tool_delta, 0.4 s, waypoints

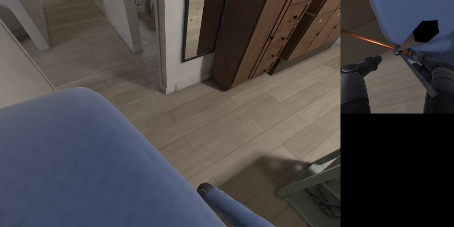R 105 1141 129, 0 100 0, -99 0 -10, 80, tips 0 -52 177, 15 51 178, -15 51 178. Base. Head 62 52. Camera 1367, 0 79 62, 100 0 0

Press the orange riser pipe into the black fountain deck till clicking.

R509498500501500520499t500501500i500500500m500500500 B500500500 E500500
